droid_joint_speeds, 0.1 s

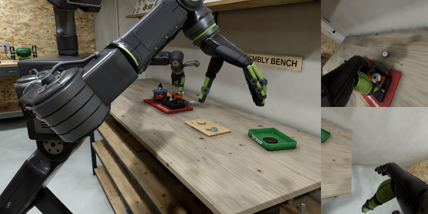R joints 100 52 -64 103 -105 98 -134, 501 -247 293, 0 0 -100, 100 0 0, 96, tips 15 -12 123, 21 106 124, 4 106 125, -13 107 122, -28 104 102. L joints 62 95 -61 101 55 -93 94, 349 629 104, 0 0 -100, -3 -100 0, 11, tips 16 -29 124, 15 -65 125, 7 -45 62, -10 -43 56, -22 -42 51. Torso joints 387. Base. Camera 428 -825 435, -13 95 -27, 99 13 -1

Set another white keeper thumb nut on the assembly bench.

[0.00, 0.00, 0.00, 0.00, 0.00, 0.00, 0.00, 0.00, 0.000, 0.000, 0.000, 0.000, 0.000, 0.000, 0.000, 0.000, 0.000, 0.000, 0.000, 0.000, 0.000, 0.000, 0.000, 0.03, -0.06, 0.04, -0.03, -0.02, -0.07, -0.03, 1.00, 0.000, 0.000, 0.000, 0.000, 0.000, 0.000, 0.000, 0.000, 0.000, 0.000, 0.000, 0.000, 0.000, 0.000, 0.000, 0.000, 0.000, 0.000, 0.00]
